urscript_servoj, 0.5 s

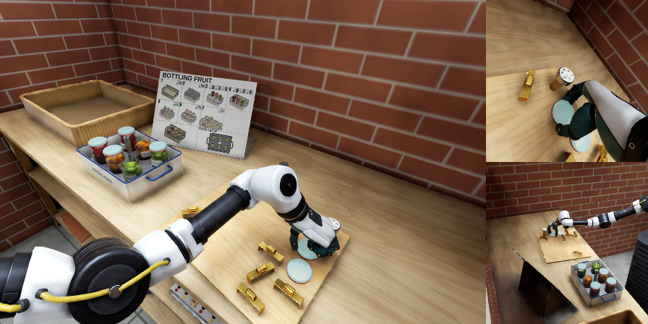R joints 46 42 47 -1 -74 58, 484 -706 33, 0 0 -100, 13 -99 0, 49, tips 15 14 124, 24 79 125, 6 78 125, -10 40 58, -21 40 53. Torso joints 278. Base. Camera 87 -627 525, 80 20 -56, 27 -96 4
servoj([0.7968, 0.7304, 0.8243, -0.0128, -1.2965, 1.0174])
rq_move(124)
set_thumb([0.015, 0.014, 0.124])
set_index([0.024, 0.079, 0.125])
set_middle([0.006, 0.078, 0.125])
set_ring([-0.010, 0.040, 0.058])
set_little([-0.021, 0.040, 0.053])
set_torso([0.278])
set_base([0.000, 0.000, 0.0000])

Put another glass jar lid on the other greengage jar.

servoj([0.6771, 0.7825, 1.2084, 0.1213, -1.5150, 0.9509])
rq_move(164)
set_thumb([0.015, 0.029, 0.122])
set_index([0.023, 0.070, 0.124])
set_middle([0.006, 0.071, 0.124])
set_ring([-0.011, 0.041, 0.057])
set_little([-0.022, 0.042, 0.051])
